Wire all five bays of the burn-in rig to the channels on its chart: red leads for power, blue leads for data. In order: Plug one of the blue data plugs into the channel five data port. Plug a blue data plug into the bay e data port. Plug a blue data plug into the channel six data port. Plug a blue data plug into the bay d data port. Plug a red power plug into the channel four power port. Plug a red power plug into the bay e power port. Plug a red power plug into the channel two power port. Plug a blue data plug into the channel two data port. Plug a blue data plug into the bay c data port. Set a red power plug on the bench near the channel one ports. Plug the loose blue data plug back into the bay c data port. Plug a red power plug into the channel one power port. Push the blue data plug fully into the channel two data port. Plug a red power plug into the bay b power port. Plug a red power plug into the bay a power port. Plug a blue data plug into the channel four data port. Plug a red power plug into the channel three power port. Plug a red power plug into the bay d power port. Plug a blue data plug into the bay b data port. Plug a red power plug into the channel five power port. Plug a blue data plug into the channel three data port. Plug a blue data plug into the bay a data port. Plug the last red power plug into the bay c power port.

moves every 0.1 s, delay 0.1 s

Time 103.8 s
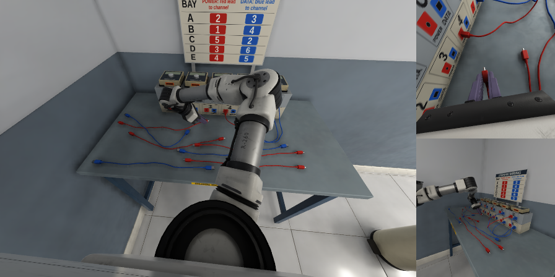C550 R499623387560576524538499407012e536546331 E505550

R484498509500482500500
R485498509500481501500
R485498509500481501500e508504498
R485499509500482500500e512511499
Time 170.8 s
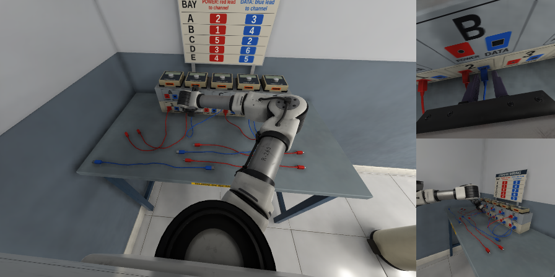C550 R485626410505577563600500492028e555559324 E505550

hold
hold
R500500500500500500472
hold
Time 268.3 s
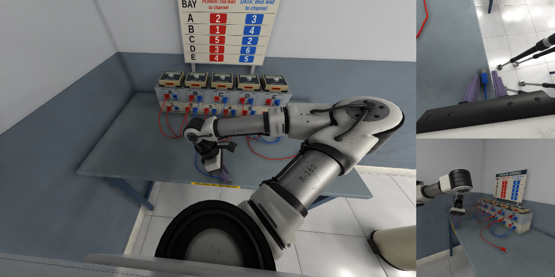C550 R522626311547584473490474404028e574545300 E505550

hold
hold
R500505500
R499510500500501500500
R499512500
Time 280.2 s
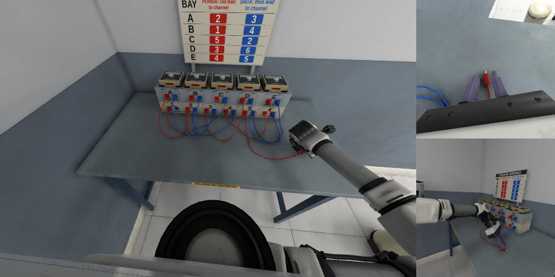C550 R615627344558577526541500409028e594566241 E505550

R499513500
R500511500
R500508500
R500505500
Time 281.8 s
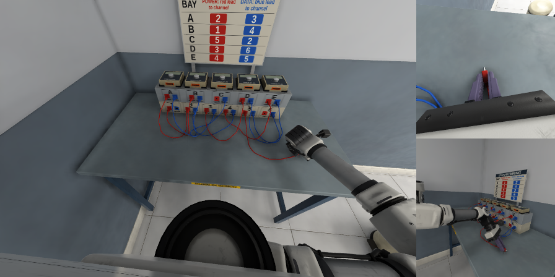C550 R614633344558577526540500408012e595569242 E505550

R492466505500493500500
R486461508500489500500
R478461512500486500500
R470465516500484500500
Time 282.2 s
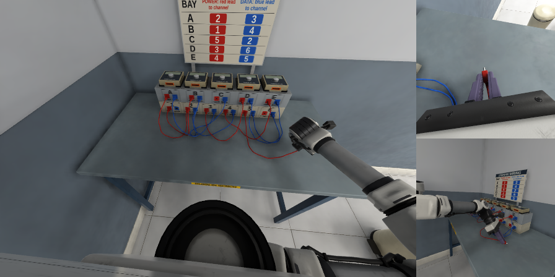C550 R611621346556577531549500413012e594563240 E505550

R462471521500485500500e498482508
R456477524500486500500e499485516
R453483525500488500500e499488524
R453485525500489500500
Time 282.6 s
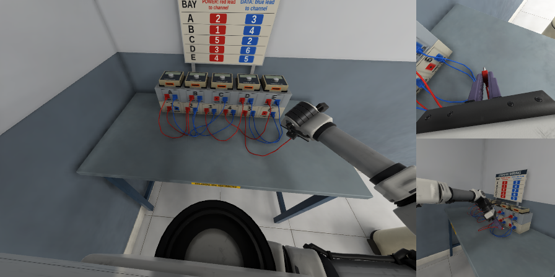C550 R596608354548577542566500425012e593555243 E505550

R453487525500490500500
R453488525500491501500
R452489526500491501500
R452489526500491500500
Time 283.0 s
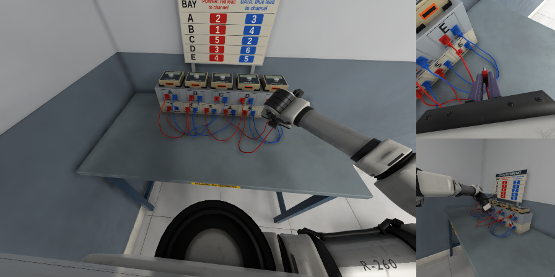C550 R577602364541577548576500435012e592552255 E505550

R452490526500492500500
R452491526500492500500
R452492526501491500500
R452493525501490500500
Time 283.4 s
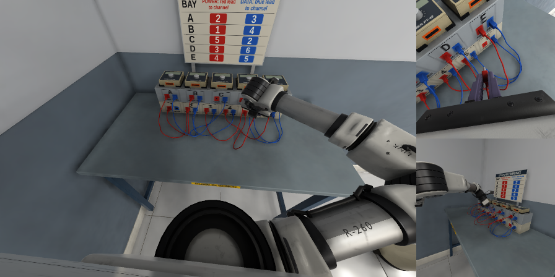C550 R557598375535577553584500445012e589549271 E505550

R452494525500490500500
R451495526500490500500e483494537
R451498527500488500500
R452502526500486500500
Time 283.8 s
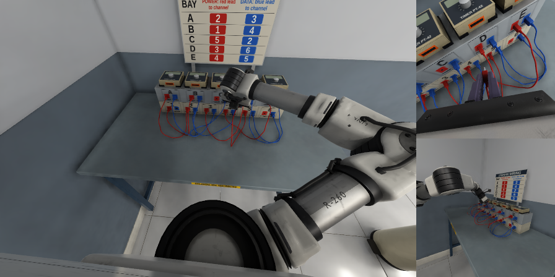C550 R536596386527577557591499458012e583547287 E505550

R457511523500484501500
R465519520501483501500
R476521518501485500500
R484519517501487500500
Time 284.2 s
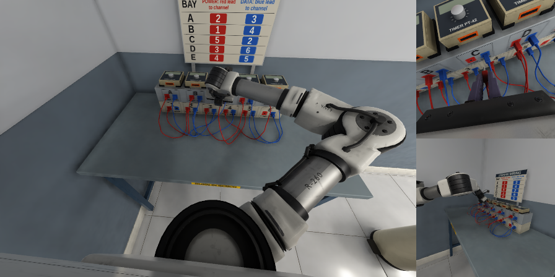C550 R519599396514577562598500478012e577551299 E505550

R492513514500492500500
R498507510500496500500
R500503506
hold
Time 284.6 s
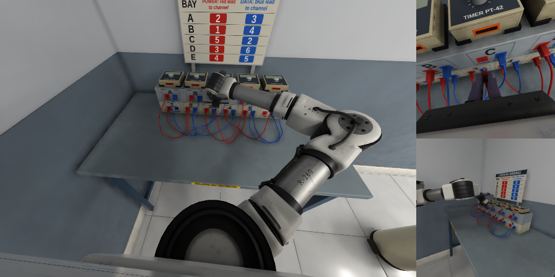C550 R514605402506577563600500491012e576555303 E505550

hold
hold
R500500507
R500500513500499500500
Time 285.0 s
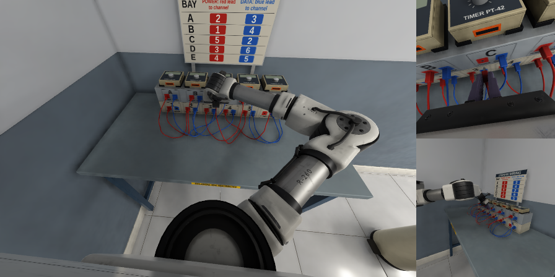C550 R514606403506577564600500491012e576556303 E505550

R500501514
R501500511
R501500509
R500501510
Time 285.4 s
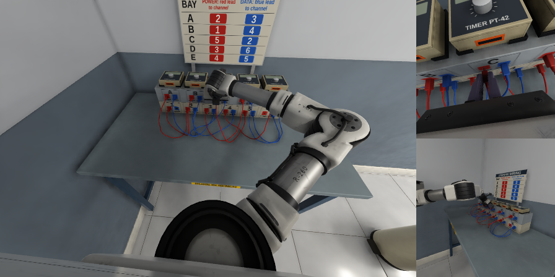C550 R515606408505577563600500492012e574556306 E505550

R501501510
R501501510
hold
R500501508
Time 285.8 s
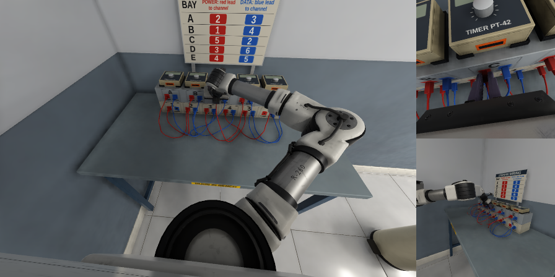C550 R515606410505578562600500492012e573557308 E505550

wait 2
R500501503
R500501499
hold
R499501499
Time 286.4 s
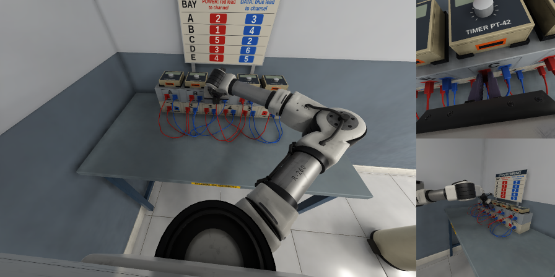C550 R515606409506577563600499492012e574557306 E505550

hold
hold
R499501499500500500516
hold
hold
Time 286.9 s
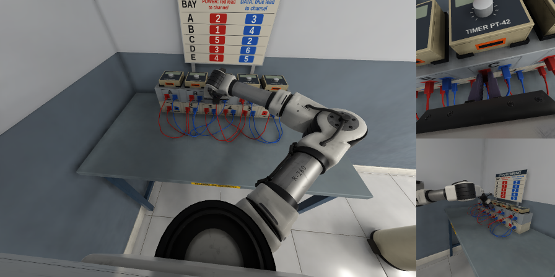C550 R515606409506577564600500492012e574557306 E505550

hold
hold
hold
R501495499
R501487496
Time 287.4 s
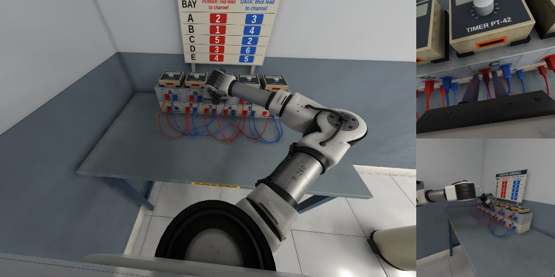C550 R514606409506577564600500492028e574557306 E505550

R500478489
R498472481
R498473471
R498477462
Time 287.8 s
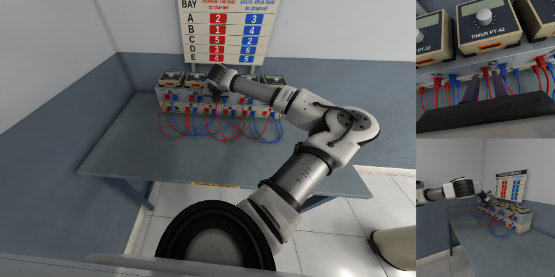C550 R514598404506577564600500492028e575553303 E505550

R498481456
R497483454e511484471
R497485458499500500511e510486473
R498487465e508489477
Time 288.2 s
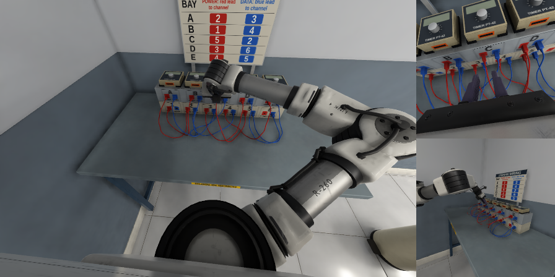C550 R513589387506576564600500492028e580546292 E505550

R499490474499500501521
R499494484
R500497492500500500531
R499500496
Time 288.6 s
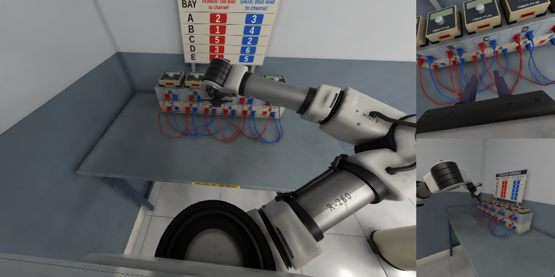C550 R513584376505577564600500492043e582543285 E505550

hold
R500500500
hold
hold
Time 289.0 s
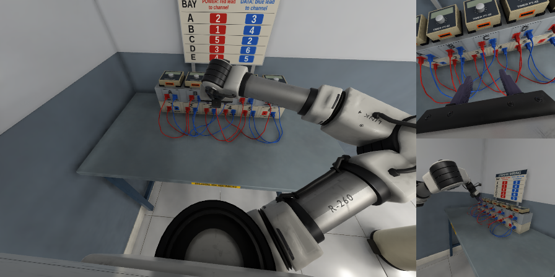C550 R513584374505577564600500492060e582543284 E505550

hold
hold
hold
hold
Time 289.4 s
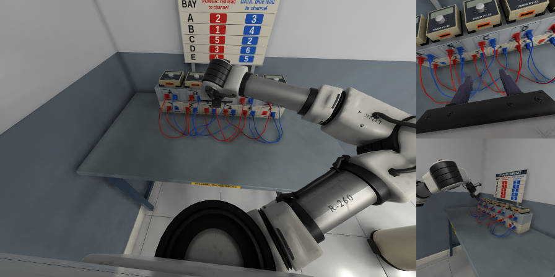C550 R513584374505577564600500492060e582543284 E505550

hold
hold
hold
hold
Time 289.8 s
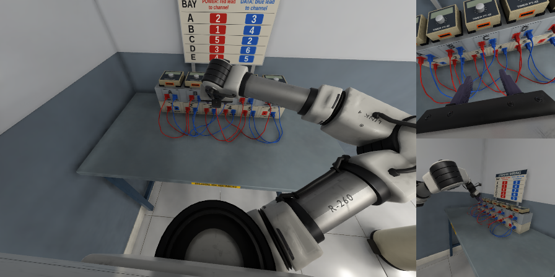C550 R513584374505577564600500492060e582543284 E505550

done
